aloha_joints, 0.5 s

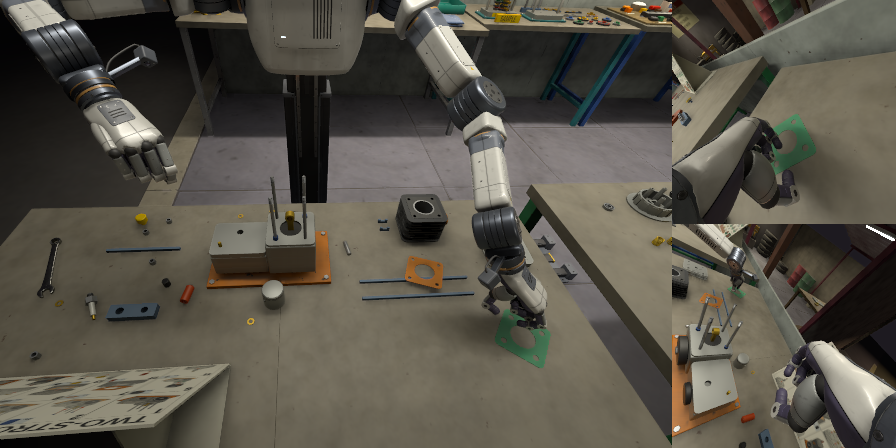R joints 80 72 -83 110 93 -43 -9, 543 -256 272, 13 12 -98, 70 69 18, 10, tips 18 30 106, 18 65 108, 6 44 74, -10 40 66, -22 39 59. L joints 55 30 -61 47 25 -63 80, 712 393 25, 4 -3 -100, -60 -80 1, 21, tips 17 -22 106, 17 -72 108, 6 -43 74, -10 -40 66, -21 -39 60. Torso joints 729. Base. Camera 992 -19 626, -69 10 -72, 9 99 5
[0.961, 0.521, -1.071, 0.825, 0.438, -1.094, 1.401, 0.22, 0.017, -0.022, 0.106, 0.017, -0.072, 0.108, 0.006, -0.043, 0.074, -0.010, -0.040, 0.066, -0.021, -0.039, 0.060, 1.404, 1.261, -1.444, 1.927, 1.631, -0.743, -0.166, 0.10, 0.018, 0.030, 0.106, 0.018, 0.065, 0.108, 0.006, 0.044, 0.074, -0.010, 0.040, 0.066, -0.022, 0.039, 0.059, 0.729, 0.000, 0.000, 0.000]

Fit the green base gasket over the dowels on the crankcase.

[0.970, 0.485, -1.069, 0.736, 0.438, -1.044, 1.377, 0.22, 0.017, -0.022, 0.106, 0.017, -0.072, 0.108, 0.006, -0.043, 0.074, -0.010, -0.040, 0.066, -0.021, -0.039, 0.059, 1.404, 1.260, -1.444, 1.926, 1.630, -0.743, -0.165, 0.10, 0.018, 0.030, 0.106, 0.018, 0.064, 0.108, 0.006, 0.044, 0.074, -0.010, 0.040, 0.066, -0.022, 0.040, 0.059, 0.729, 0.000, 0.000, 0.000]
